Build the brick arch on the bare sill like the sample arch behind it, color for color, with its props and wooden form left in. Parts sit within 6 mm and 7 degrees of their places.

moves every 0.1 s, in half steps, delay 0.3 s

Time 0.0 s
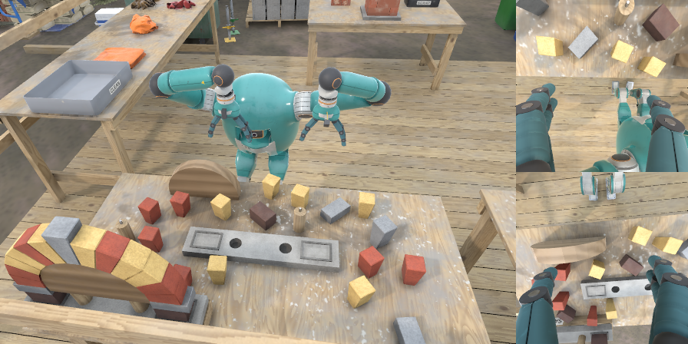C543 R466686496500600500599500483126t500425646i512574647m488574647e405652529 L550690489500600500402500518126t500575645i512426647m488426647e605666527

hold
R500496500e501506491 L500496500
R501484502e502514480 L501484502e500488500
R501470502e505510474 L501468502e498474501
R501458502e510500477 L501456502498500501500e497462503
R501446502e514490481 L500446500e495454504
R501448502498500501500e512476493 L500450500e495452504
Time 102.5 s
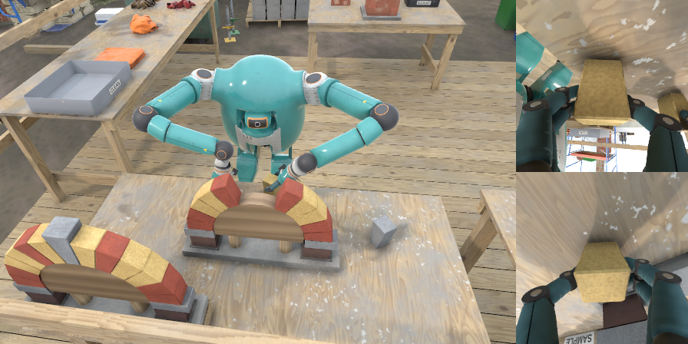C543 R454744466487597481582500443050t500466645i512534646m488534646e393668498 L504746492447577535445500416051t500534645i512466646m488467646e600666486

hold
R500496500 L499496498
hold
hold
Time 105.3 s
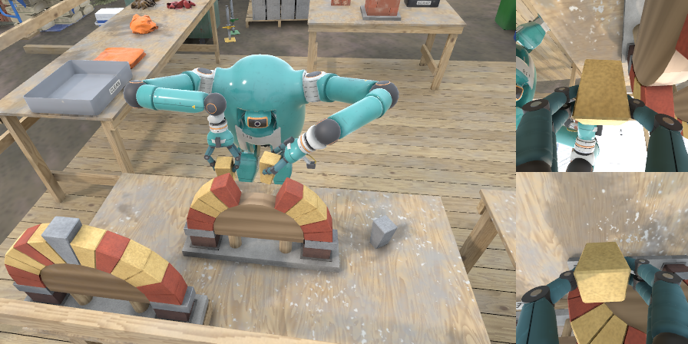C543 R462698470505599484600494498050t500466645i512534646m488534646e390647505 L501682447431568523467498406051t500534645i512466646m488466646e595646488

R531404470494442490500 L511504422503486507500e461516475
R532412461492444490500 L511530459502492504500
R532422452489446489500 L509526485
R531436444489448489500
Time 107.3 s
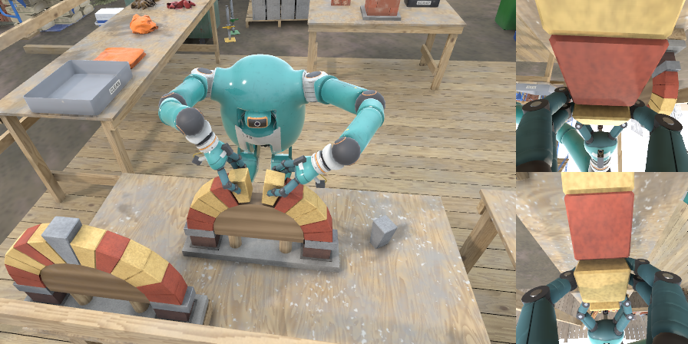C543 R479675425548588496513498599050t500466645i512534646m488534646e423651490 L503677420421560512484500401051t500534645i512466646m488467646e583650480

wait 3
L501496502
hold
hold
R496510502t500516497i500487498m500487498 L503508501t500484497i500513498m500513498
R494518500497500499500t500499500i500499500m500499500 L506516500t500500501i500501500m500501500
R494514500t500498500i500501500m500501500 L506514498t500502500i500499500m500499500
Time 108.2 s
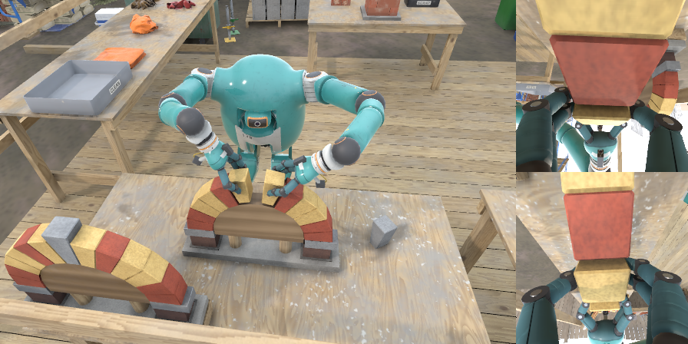C543 R479675425547588496513498599050t500466645i512534646m488534646e422651490 L503677420421560512484500401051t500534645i512466646m488467646e583650480

Rt500498500i500503500m500503500 L502504499499498498500t500502500i500497500m500497500
Rt500498500i500504500m500504500 L503498501t500503499i500496500m500496500
R496496502t500493500i500508500m500508500 L506494500t500507500i500492500m500492500
R496494500t500487500i500510500m500510500 L518480497t500511500i500490500m500490500
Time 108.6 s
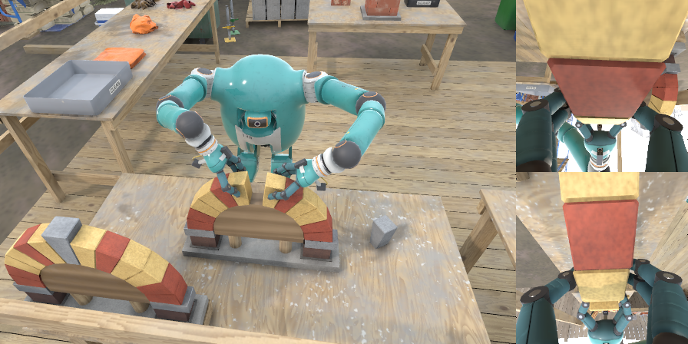C543 R478677424548588494513499599055t500463645i512536647m488535647e420653490 L504680420421560512484499401055t500537645i512465646m488465646e584651480

R496488500t500490500 L535464496t500508500
R494484502t500495500 L566456497494502496500i500496500
R493478503 L592460499487504488500t500501500
R490472502 L603486503476508478500
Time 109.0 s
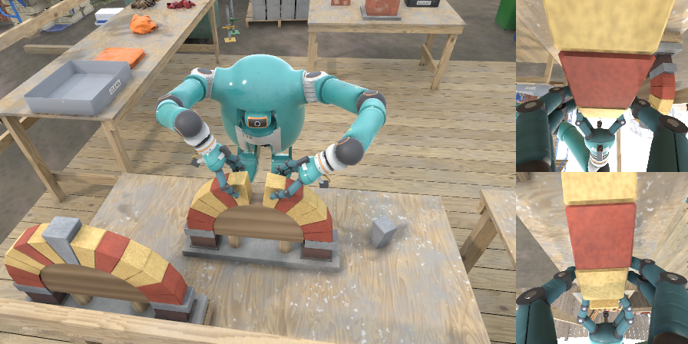C543 R477676424548588495513499599072t500455645i512544647m488544647e420653490 L506677420421560512485499401071t500545645i512456647m488457647e584650480

R486468502 L603516508468512470500
R479468502 L600536511464516465500
R471470503 L595544511465518462500
R463476504 L591546512465518462500
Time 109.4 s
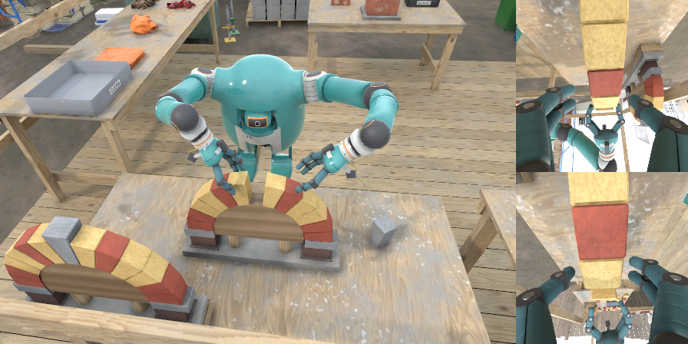C543 R475671425548588495513499599077t500452645i512547647m488546647e420651491 L526672419429570506480488403076t500547645i512454646m488454646e590646485

R457484505 L590550513467520462500
R455492506e467492509 L590554513471522460500e542496545
R457498505 L588556514472524459500
R463500504 L586558514472526459500
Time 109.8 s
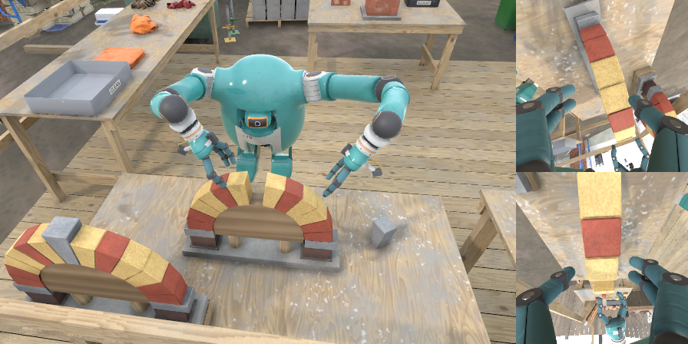C543 R469666426548588494513499599077t500452645i512547647m488546647e419647492 L547682421450586493462471412076t500547645i512454646m488454646e601644493

R470498506 L586558514474526459500
R476502504 L586564514478526457500
R479502502 L583564513477526455500
R486502502 L581568514479526455500
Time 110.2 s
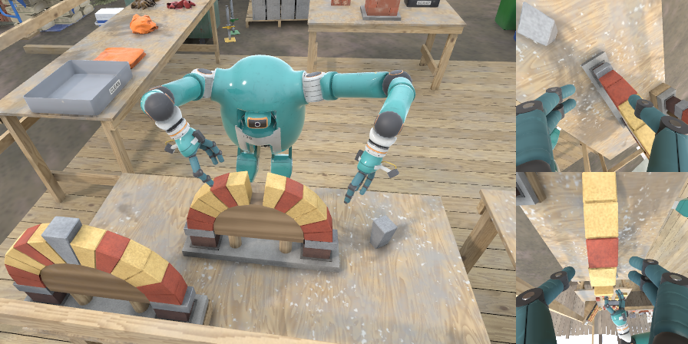C543 R460665427548588494513499599077t500452645i512547647m488546647e412647494 L567694423475595480437468429076t500547645i512454646m488454646e611645503

R490502502 L578572516484526455500
L573580513486524456500
L565584512488520461500
L546576507492512475500
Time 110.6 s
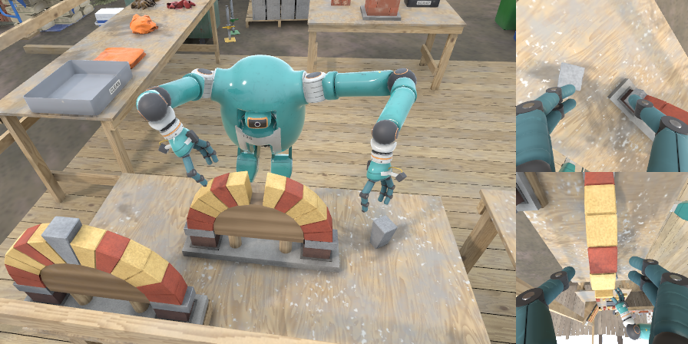C543 R456665428548588494513499599077t500452645i512547647m488546647e409647495 L586709426501594467416483448076t500547645i512454646m488454646e618648512

L526560505495506487500
L510536503e498500494
L503514501
L499502498500500500500
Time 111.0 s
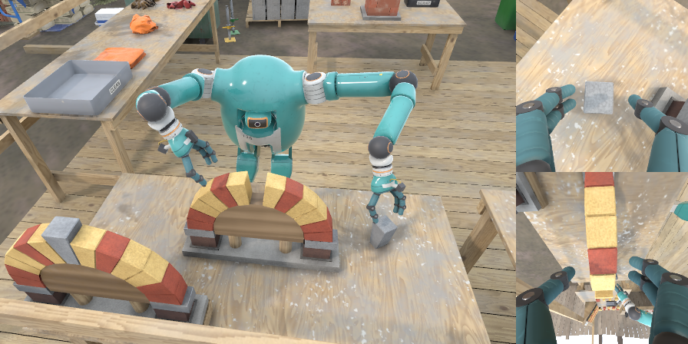C543 R456666428548588495513499599077t500452645i512547647m488546647e408648495 L598726428518589459408500460076t500547645i512454646m488454646e622652516

hold
hold
R500498500
hold
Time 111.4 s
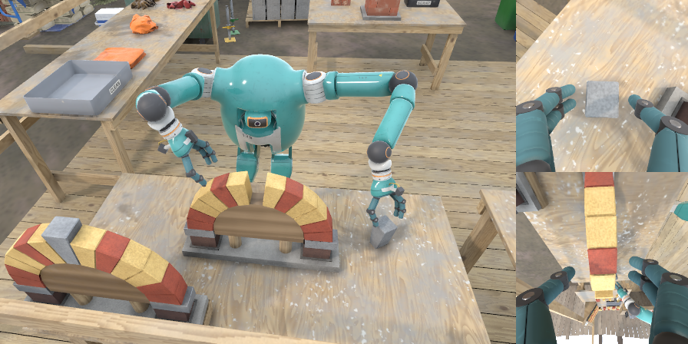C543 R456666428548588495513499599077t500452645i512547647m488546647e408647495 L599729428519589458408501461076t500547645i512454646m488454646e621652516

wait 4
L501500497
hold
L500500500
hold
hold
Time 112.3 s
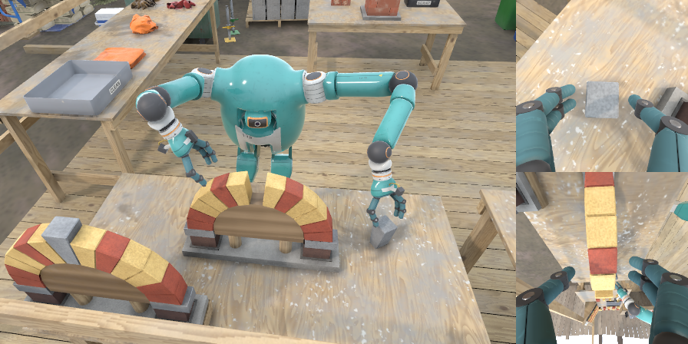C543 R456665428548588495513499599077t500452645i512547647m488546647e408647495 L599729428519589458408501461076t500547645i512454646m488454646e621652516

L497524499500498500500t500491500i500509500m500509500
L497550499t500487500i500512500m500512500
L497564499t500488500i500512500m500512500
L500560500i500506500
L500544500t500493499i500506499m500505499
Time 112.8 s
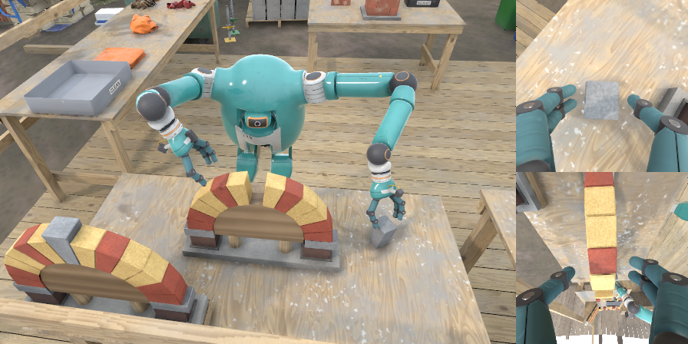C543 R456665428548588495513499599077t500452645i512547647m488546647e408647495 L599732428519589458408501460069t500543645i512458647m488457647e621652515

L498526501t500482496i500514498m500514498
L500512500t500471491i500523495m500522495
L500510500t500470490i500524494m500523494
L503508501t500468489i500526493m500525493
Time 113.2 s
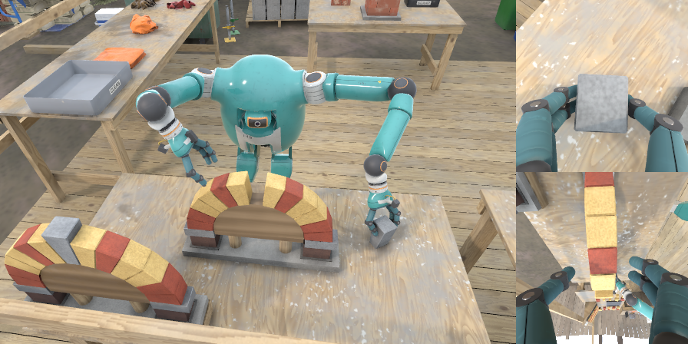C543 R456665428548588495513499599077t500452645i512547647m488546647e408647495 L599743428519589458408501460053t500535645i512465646m488465646e620655511

L503504501m500525494
L504494500
L504480500
R500498500 L503452501
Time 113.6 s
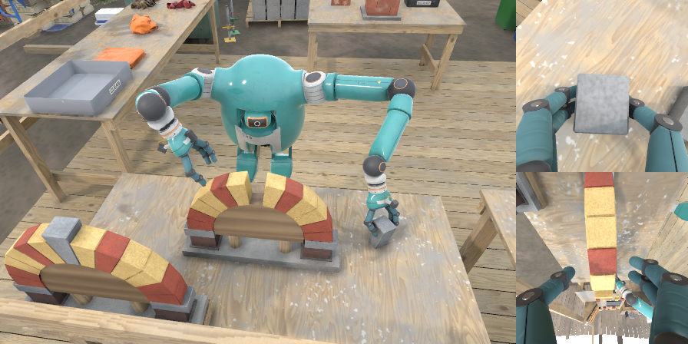C543 R455666428548588495513499599077t500452645i512547647m488546647e408647495 L598743428519589458408501460051t500534645i512466646m488466646e620656511

L497428499
L498444501
L498470501
hold
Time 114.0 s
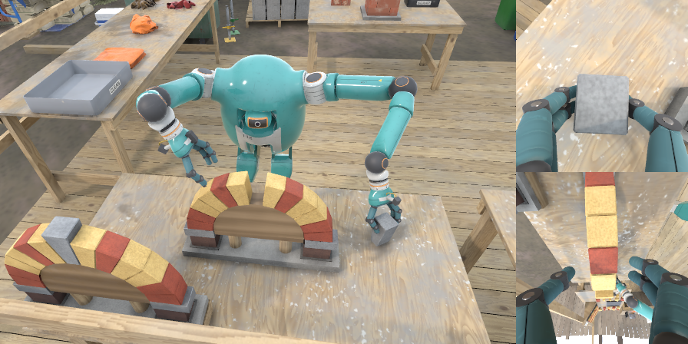C543 R456665427548588495513499599077t500452645i512547647m488546647e409647495 L599737428519589459408501460051t500534645i512466646m488466646e620655512

hold
hold
L493482503
L484464502500502500500
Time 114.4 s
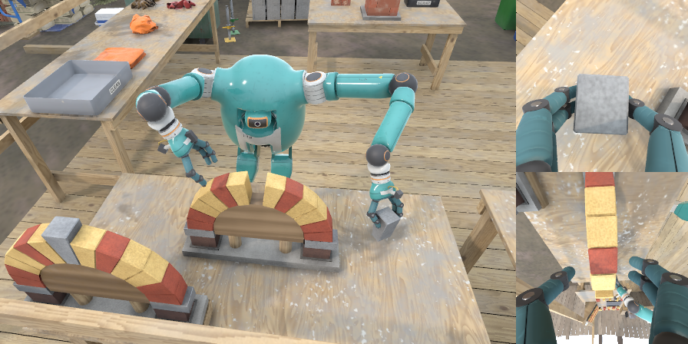C543 R456665428548588495513499599077t500452645i512547647m488546647e408647495 L599732428519589459408501460051t500534645i512466646m488466646e621653514

L467434503504510498500
L451412503507520497500
L441398503512534497500e490474496
L434394503516546498500e485472489
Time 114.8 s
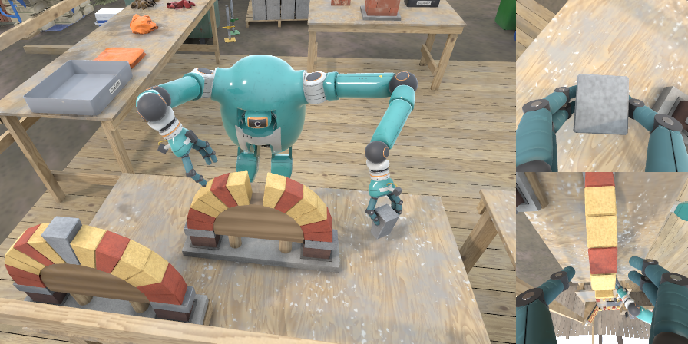C543 R456665428548588495513499599077t500452645i512547647m488546647e409647495 L596727428518589459408501461051t500534645i512466646m488466646e621652515

L432392502516552498500e482476482
L429396501514556497500e477476475
L426398500512556497500e473474472
L424400499511556500500e467472466
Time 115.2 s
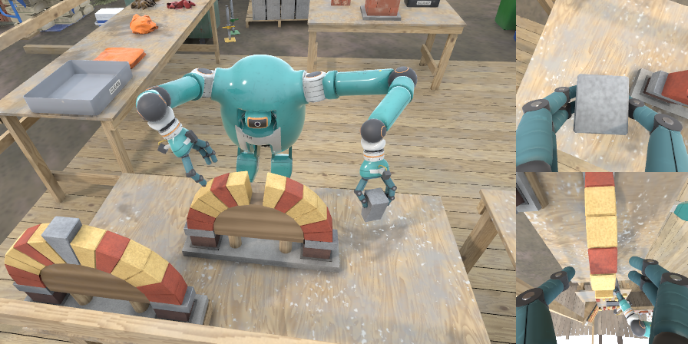C543 R456666428548588495513499599077t500452645i512547647m488546647e409647495 L583706429510593463401506488051t500534645i512466646m488466646e619648514

L421404498509556501500e461470464
L419406497507558501500e455470460
L416410496505558502500e450472458
L413414495504558505500e444470458
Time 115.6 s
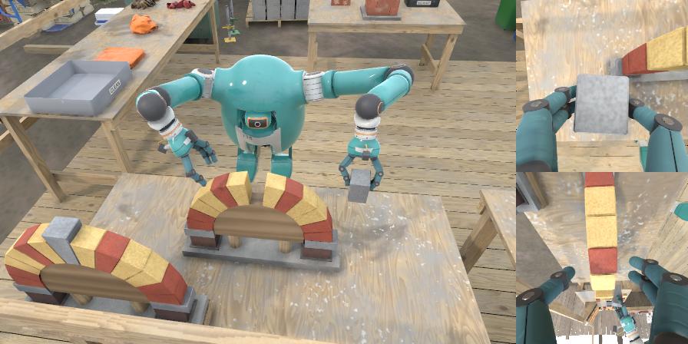C543 R456665428548588495513499599077t500452645i512547647m488546647e409647495 L567684429496595470405506530051t500534645i512466646m488466646e613642508

L411418493502558506500e437472457
L406420493500560506500e428472456
L401428491499560507500e422478457
L399434490497560508500e413480458
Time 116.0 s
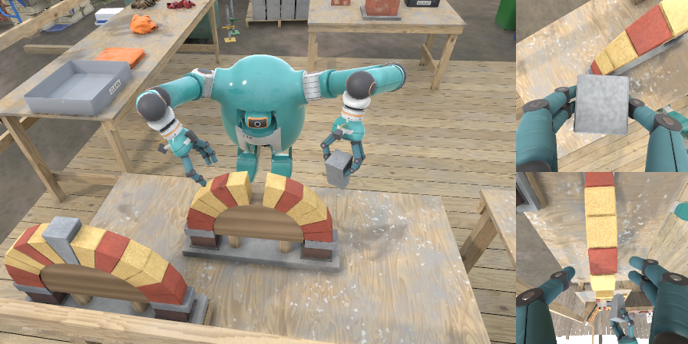C543 R456666428548588495513499599077t500452645i512547647m488546647e408647495 L548666428483596478426502568051t500534645i512466646m488466646e602636499

L396444489496560510500e405482459
L393454486496558510500e393488462
L392468484496556512500e385496467
L394480483496554512500e373498475
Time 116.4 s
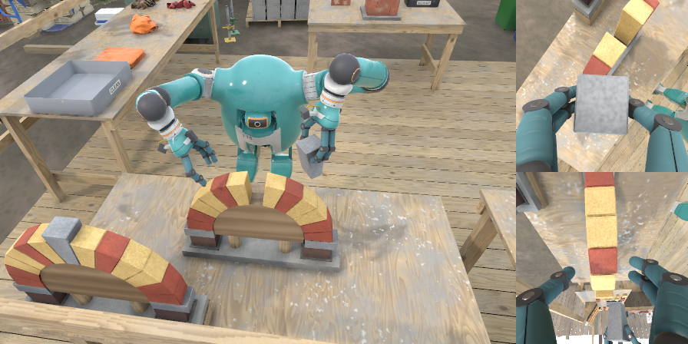C543 R456665428548588495513499599077t500452645i512547647m488546647e409647495 L526651427469595489463499593051t500534645i512466646m488466646e585631489

L409498483497540510500e385504484
L427508485498524505500e398506494
L443520487500516504500e407514499
L459534491501510502500
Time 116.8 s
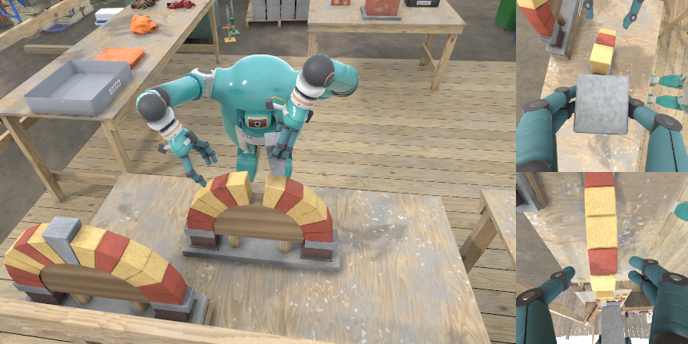C543 R455665428548588495513499599077t500452645i512547647m488546647e409647495 L503645424459591501504500600051t500534645i512466646m488466646e560629482

L476544495
L493546499
L503544501
L503526501
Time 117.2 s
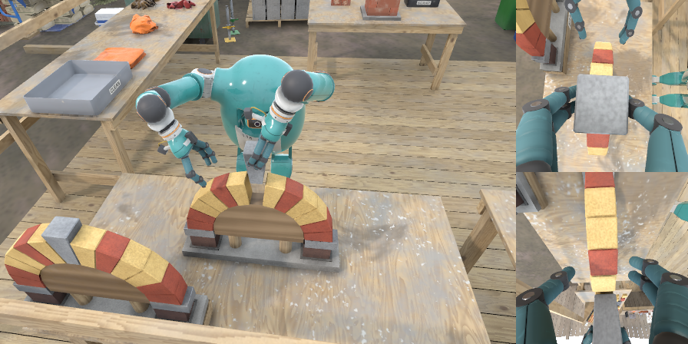C543 R455666427548588495513499599077t500452645i512547647m488546647e409648495 L491652422458590506515500599051t500534645i512466646m488466646e541632480

L501508502
hold
hold
hold
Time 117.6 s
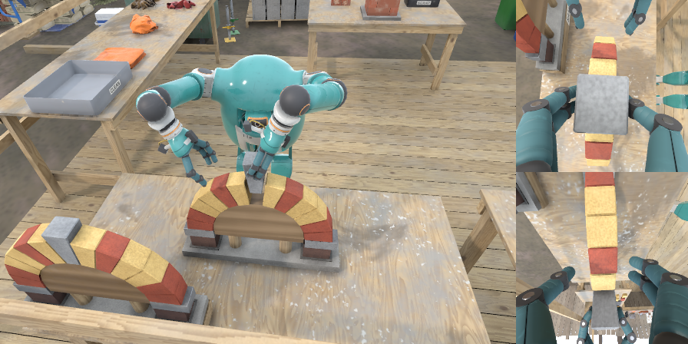C543 R456666428548588495513499599077t500452645i512547647m488546647e409647495 L490660422457590506514500599051t500534645i512466646m488466646e551637478

hold
hold
L502512499
L502528499499500503500
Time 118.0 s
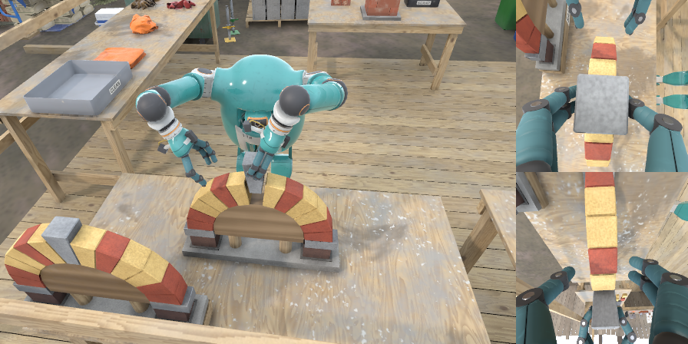C543 R456665428548588495513499599077t500452645i512547647m488546647e408647495 L490660422457590506514500599051t500534645i512466646m488466646e551637477

L502540499
L503540501
L501534502
L501524502
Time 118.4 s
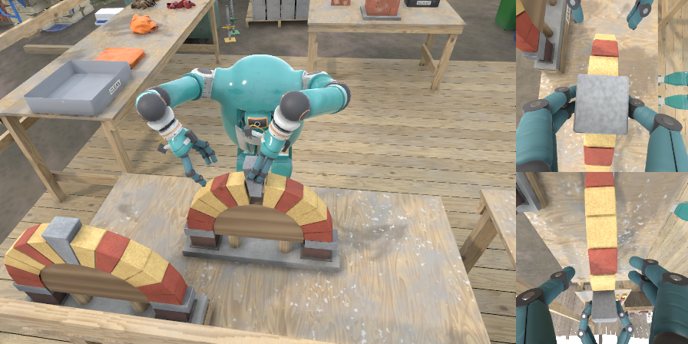C543 R455666428548588495513499599077t500452645i512547647m488546647e408647495 L491665422456590506514501599051t500534645i512466646m488466646e554639477

L501514502
L500508500
hold
hold
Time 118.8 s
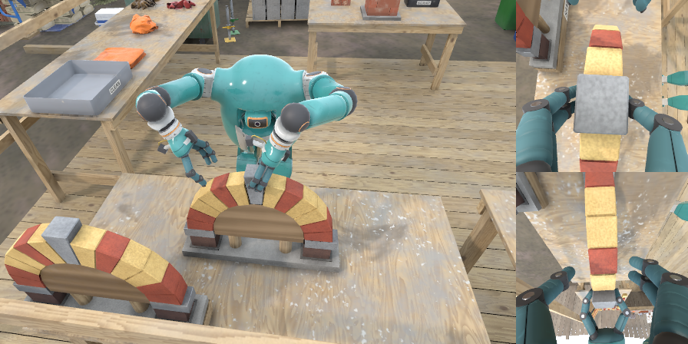C543 R455666428548588495513499599077t500452645i512547647m488546647e408647495 L491672422456590506514501599051t500534645i512466646m488466646e559643475

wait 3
R501494502 L501500502t500484497i500513498m500513498
R499488503 L501498502t500499500i500501500m500501500
R496478506 L502494499t500501500i500499500m500499500
R493472514 L502490499t500502500i500497500m500497500
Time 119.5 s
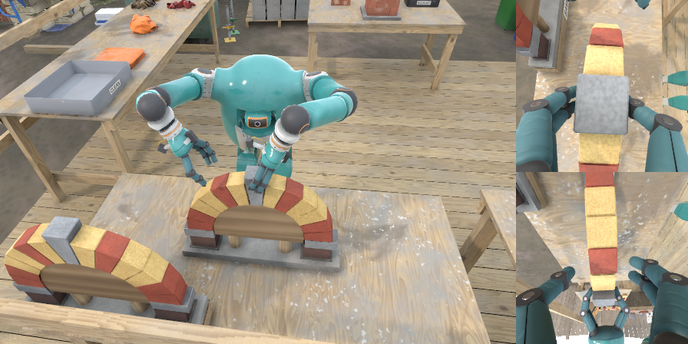C543 R456665428548588495513499599077t500452645i512547647m488546647e408647495 L491673422456590506514501599051t500534645i512466646m488466646e560644475

R485466526 L506472500t500503500i500496500m500496500
R477464538 L513454501t500507500i500492500m500492500
R470466549 L527430508t500512500i500490500m500490500
R466470555 L543414519502500499500t500510500
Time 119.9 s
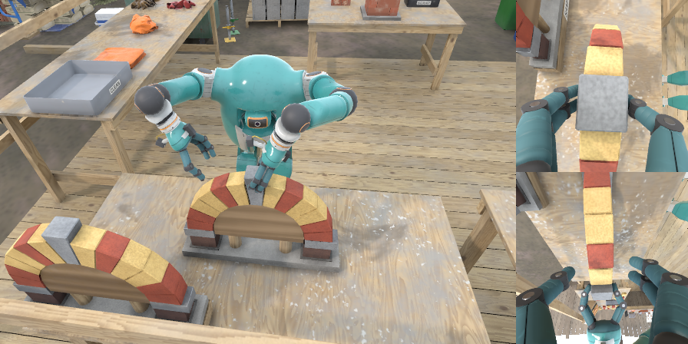C543 R454660430548588495513499599077t500452645i512547647m488546647e409645496 L491671422456590506514501599056t500537645i512464646m488464647e559643475

R467474557 L559412538t500505500e535454527
R469480556 L570422554e566462534
R472486548 L575432562e576470533
R477490540 L571440562e570478534
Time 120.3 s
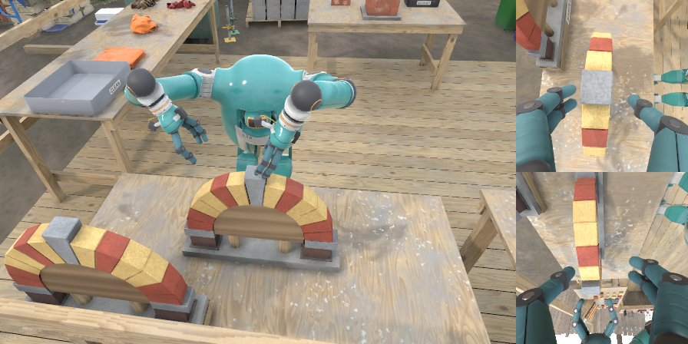C543 R448654441547588494513500599077t500452645i512547647m488546647e399644501 L498655424456590506514500599076t500548645i512455647m488455647e558637478

R484494528502500499500 L554452551e553484530
R489498520 L539470536
R493500509 L521486519
L508492508
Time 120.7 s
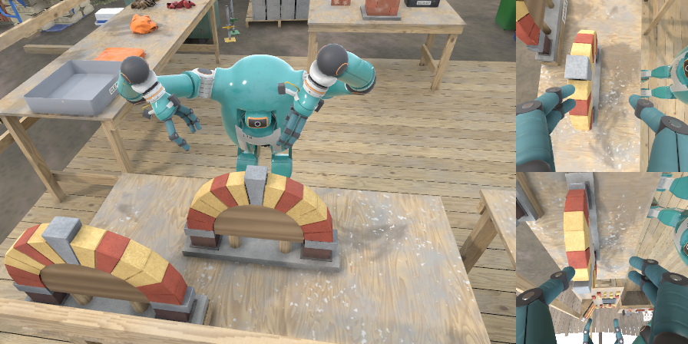C543 R442651451547588494513500599077t500452645i512547647m488546647e389644507 L514641437456590506514500599077t500548645i512454646m488454647e573630485

hold
hold
hold
R500500500
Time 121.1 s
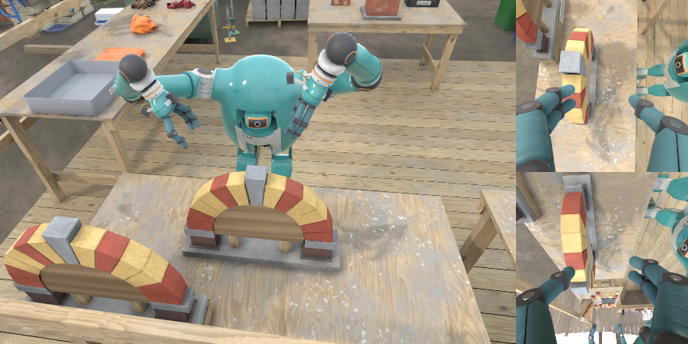C543 R441651453548588494513499599077t500452645i512547647m488546647e387645508 L518638441456590506514500599077t500548645i512454646m488454647e579628488

hold
hold
hold
hold
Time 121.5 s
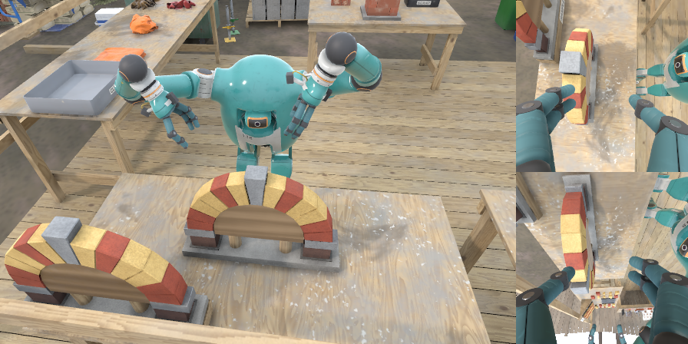C543 R441651453548588495513499599077t500452645i512547647m488546647e387645508 L517638441456590506514500599077t500548645i512454646m488454647e578628488

hold
hold
hold
hold
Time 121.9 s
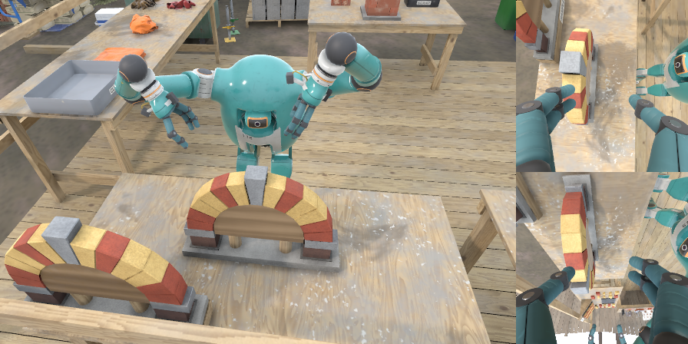C543 R441651452548588495513499599077t500452645i512547647m488546647e387645508 L517638441456590506514500599077t500548645i512454646m488454647e578628488

done
